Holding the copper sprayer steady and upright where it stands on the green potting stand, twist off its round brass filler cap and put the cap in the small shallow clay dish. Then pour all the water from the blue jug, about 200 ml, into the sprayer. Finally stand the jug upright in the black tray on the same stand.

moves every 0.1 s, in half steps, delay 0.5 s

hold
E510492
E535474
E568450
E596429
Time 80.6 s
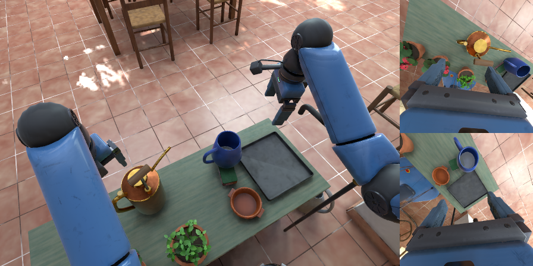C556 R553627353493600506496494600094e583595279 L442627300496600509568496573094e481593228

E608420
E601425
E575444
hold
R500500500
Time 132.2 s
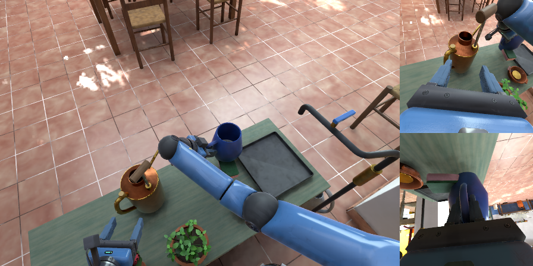C556 R511692356560571537448500585018e539649285 L448665284503553584600499497066e492688197

R437446526501442494500
R435448518501442494500
R433454508499440493500
R435456502499440490500
R436460496500442488500
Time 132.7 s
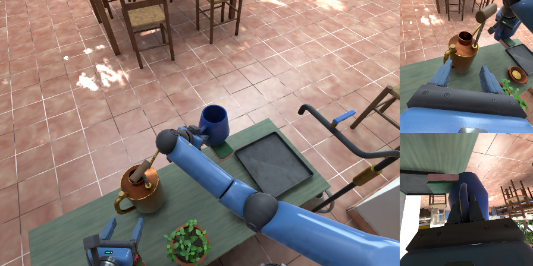C556 R500681367541572557418501557018e539649285 L448665284503553584600499497066e492688197

R437464494501442489500
R439466490504442489500
R442466488505442487500
R446468485505442487500
R451472486505442487500
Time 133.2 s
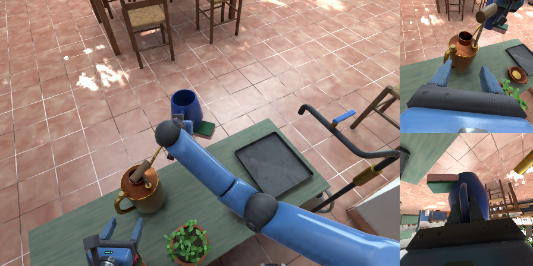C556 R482670372507573568400508502018e539649285 L448665284503553584600499497066e492688197

R453474485508442486500
R456476484511442488500
R459478483513444489500
R465478485516444488500
R469478485518442489500
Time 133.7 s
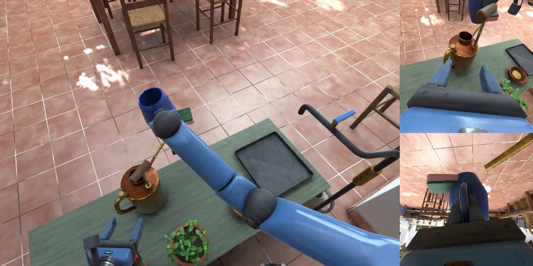C556 R467663370481575563414518452018e537645287 L448665284503553584600499497066e492688197

R473480487517444491500
R475480488517444494500
R477482487521444496500
R482484487523444497500
R485484487523444499500
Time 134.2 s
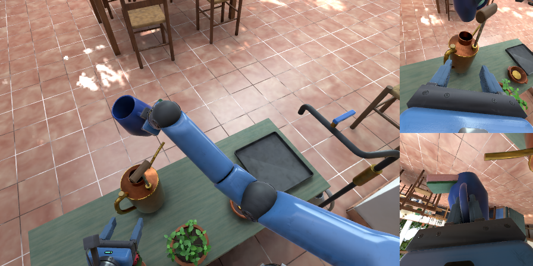C556 R454658366459577550458532415018e536641290 L448665284503553584600499497066e492688197

R486484488524444502500
R489486487523444504500
R491486488522446506500
R491486488523448508500
R495488485523454513500
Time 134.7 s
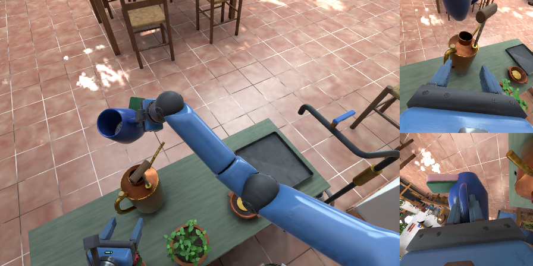C556 R446655363442575531518549415018e537637294 L448665284503553584600499497066e492688197

R499490486523460513500
R502494485521470512500
R502496485517478514500
R502498488514486512500
R505496491510494510500
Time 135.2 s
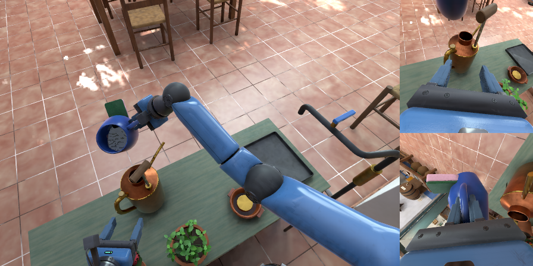C556 R442653359429570511556565449018e539633298 L448665284503553584600499497066e492688197

R504496493505498512500
R503496495501500510500
hold
R501494498499500506500
hold
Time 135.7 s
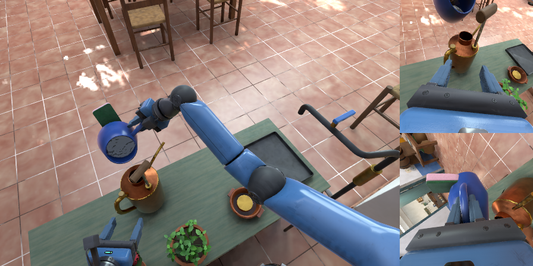C556 R442653356422562503560577479018e542637298 L448665284503553584600499497066e492688197

R504494498497500505500
hold
hold
hold
R501494498
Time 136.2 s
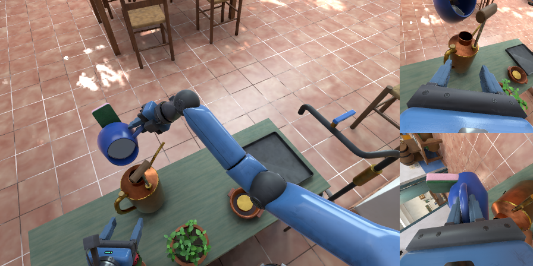C556 R442653355419558505557580481018e543641297 L448665284503553584600499497066e492688197

R501492498
R502490497499500506500
hold
hold
hold
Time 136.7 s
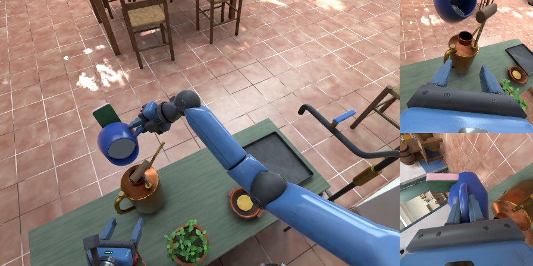C556 R443654355418558504556581481018e543642297 L448665284503553584600499497066e492688197

R502494497501500505500
R505496496505500507500
R508500491509500512500
R510502487513500514500
R511504485514500515500
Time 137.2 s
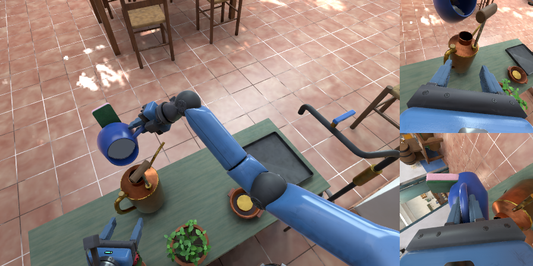C556 R443653355418557504555581481018e544642296 L448665284503553584600499497066e492688197

R511500485516500516500
R511500485514498515500
R508500486513498514500
R506498490512500511500
R505494491508500509500
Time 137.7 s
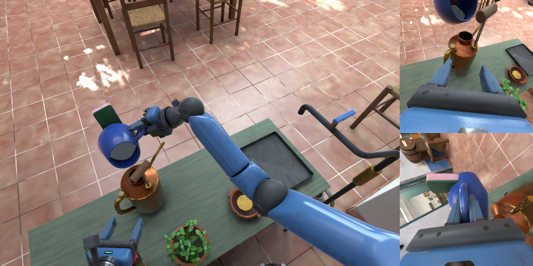C556 R444655353415552508551585487018e546649293 L448665284503553584600499497066e492688197

R506492494506500510500
R505492496505500507500
R503492495505500507500
R503490495504500509500
R503492495503500506500
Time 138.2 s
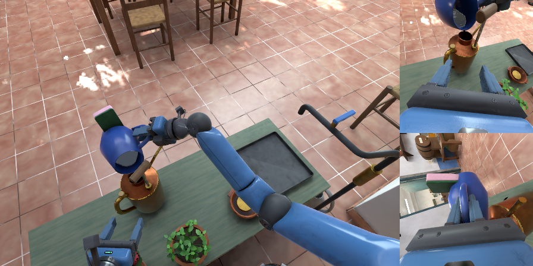C556 R446656350411542515543590500018e551659287 L448665284503553584600499497066e492688197

R502490497505500507500
R503490495504500509500
R505492496502500508500
R505490496503500506500
R502490497505500507500
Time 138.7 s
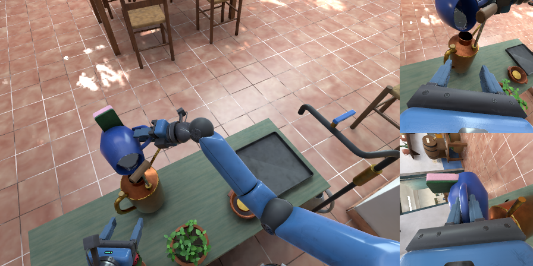C556 R447656349409538517539592505018e553662285 L448665284503553584600499497066e492688197

R502490497505500507500
R503490495505500507500
R503490495505500507500
R503492495502500508500
R505490496502500508500
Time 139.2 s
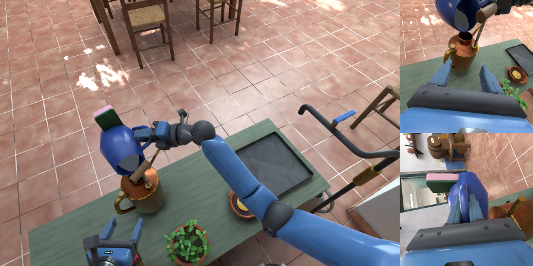C556 R447655348408534519537593509018e554663284 L448665284503553584600499497066e492688197

R504490498505500507500
R502490497505500507500
R503490495505500507500
R505490496505500507500
R503492495503500506500
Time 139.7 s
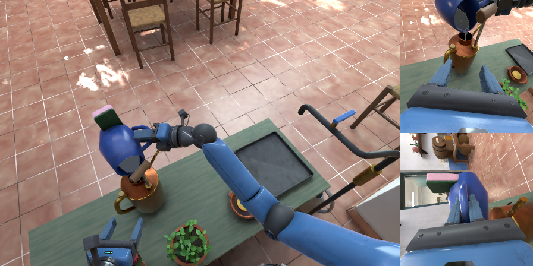C556 R447654348407530521533593514018e555665282 L448665284503553584600499497066e492688197

R502492497502500508500
R502490497504500509500
R505490496505500507500
R503490495505500507500
R503490495505500507500
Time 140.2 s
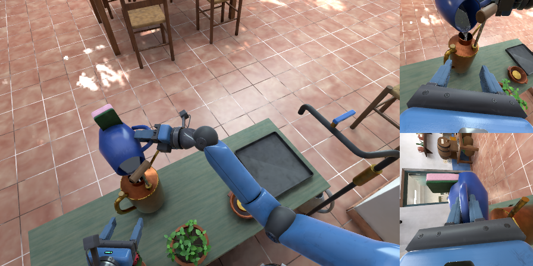C556 R448653347406526522531593519018e556667281 L448665284503553585600499497066e492688197

R505492496503500506500
R504492498503500506500
R502490497505500507500
R503490495505500507500
R503490495503500506500
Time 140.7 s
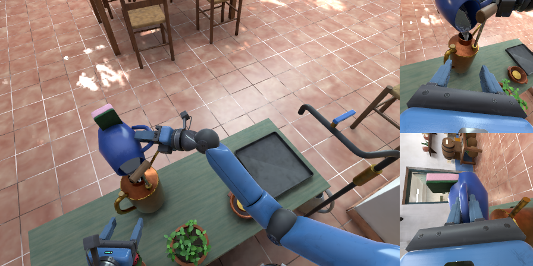C556 R448652346405522523527593523018e557668280 L448665284503553585600499497066e492688197

R503490495503500506500
R503492495505500507500
R505492496505500507500
R505492496505500507500
R503492495505500507500
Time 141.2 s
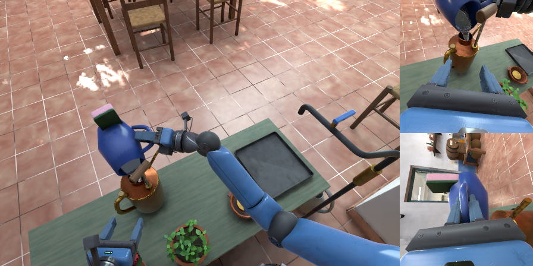C556 R449651346405518524525593527018e558669279 L448665284503553584600499497066e492688197

R503492495503500506500
R503490495505500507500
R503490495507500508500
R504490493507500508500
R506490494507500508500
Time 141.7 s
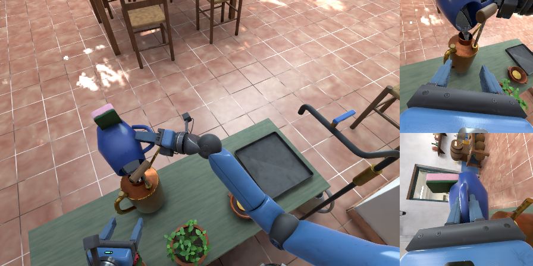C556 R450650345404514525522592531018e559671277 L448665284503553585600499497066e492688197

R506492494507500508500
R504492493507500508500
R504490493507500508500
R504490493508500507500
R503492495506500506500
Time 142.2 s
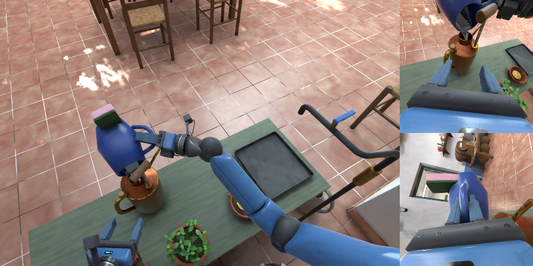C556 R450649344404508526518591537018e560672276 L448665284503553585600499497066e492688197

R503492495505500507500
hold
R502494497502500504500
hold
hold
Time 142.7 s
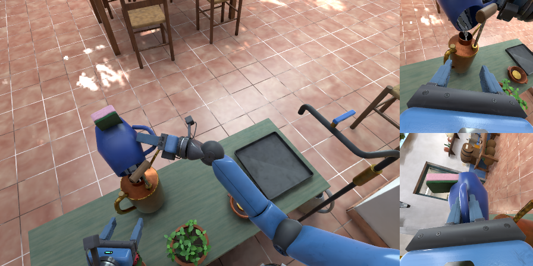C556 R451648342404502526514589543018e562674274 L448665284503553585600499497066e492688197

hold
hold
hold
hold
hold
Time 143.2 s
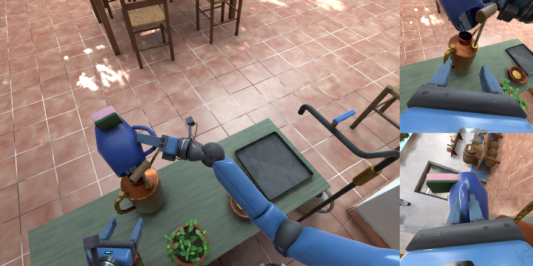C556 R452647342404500527513588546018e562674274 L448665283503553585600499497066e492688197

hold
hold
hold
hold
hold
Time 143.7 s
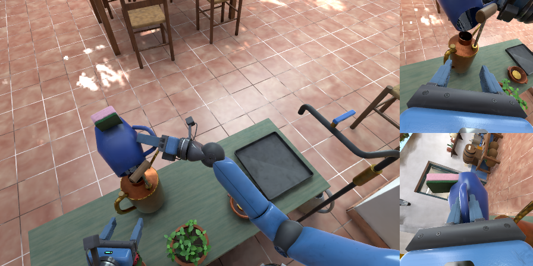C556 R451647342404500527513588546018e562674274 L448665284503553585600499497066e492688197

hold
hold
hold
hold
hold
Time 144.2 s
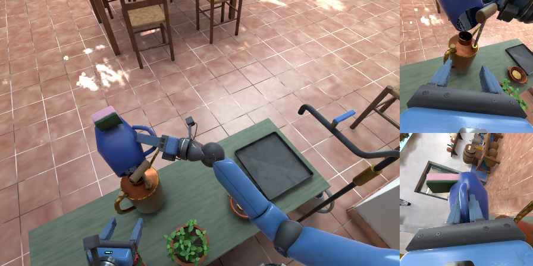C556 R451647342404500527513588546018e562674274 L448665283503553585600499497066e492688197

hold
hold
hold
hold
hold
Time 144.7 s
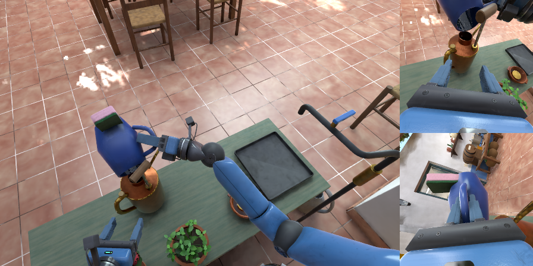C556 R451647342404500527513588546018e562674274 L448665283503553585600499497066e492688197

R499498502495500501500
R497502505489500496500
R493506512481498489500
R488514516472500484500
R486520520465500480500
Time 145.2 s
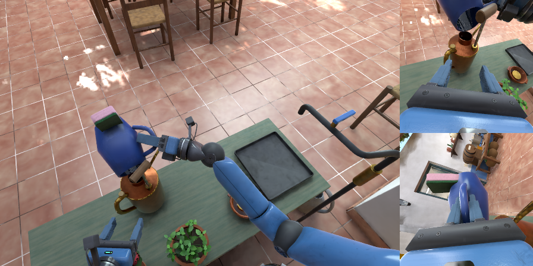C556 R451647342404500527513588546018e562674274 L448665283503553585600499497066e492688197

R484522523460500477500
R483514525458500474500
R482508527456500473500
R485498531455504474500
R491490536455508474500
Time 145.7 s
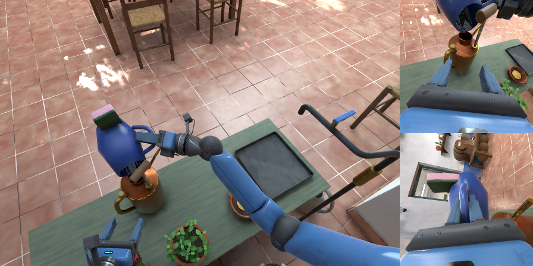C556 R450649344404511525520592535018e559671277 L448665283503553585600499497066e492688197

R508488543457516478500
R526492552458528481500
R546504556460540486500
R562512556464548491500
R573520553465552494500
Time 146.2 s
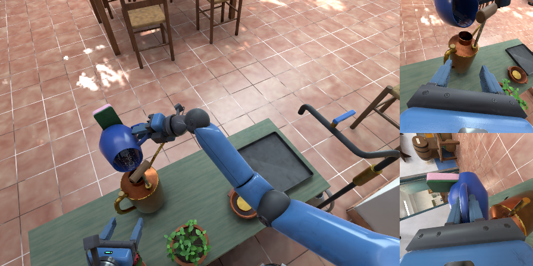C556 R445655352413548512547588492018e548654291 L448665284503553585600499497066e492688197

R577522546464554495500
R584526539465554501500
R589532530465556505500
R594534521466554508500
R600534511469552510500
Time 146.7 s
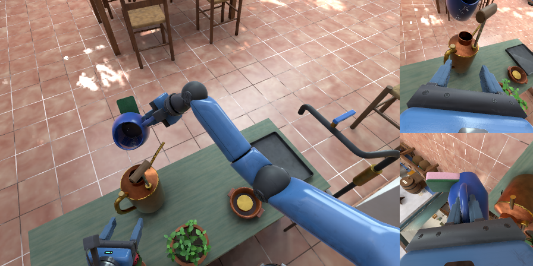C556 R452656365426566512553568450018e546640300 L448665284503553585600499497066e492688197

R606536500472548512500
R604536490476546514500
R605534481479542516500
R606534475482538515500
R606534471485536514500
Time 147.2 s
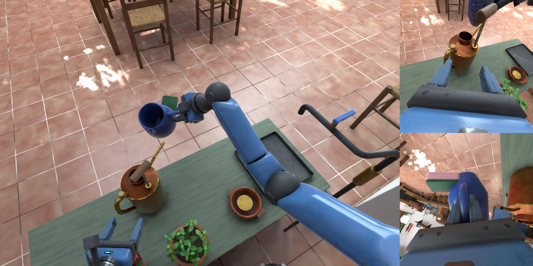C556 R478665376438574525510539409018e557651300 L448665284503553585600499497066e492688197

R604530467488534514500
R601530463491532511500
R601528461494530510500
R603526457496528511500
R605526456497528510500
